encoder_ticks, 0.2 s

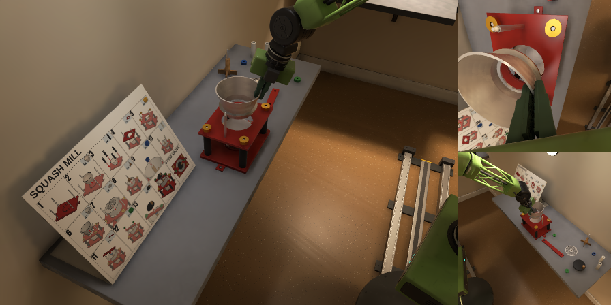R joints -9 19 116 15 31 53, 741 136 199, 25 17 -95, -80 -53 -30, 4. Torso joints 549. Base. Camera 247 839 855, 45 -53 -72, -76 -66 1
1949,2261,3363,2218,2396,2655,4,549,0,0,2048

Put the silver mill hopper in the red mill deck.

1950,2269,3380,2239,2359,2631,0,549,0,0,2048
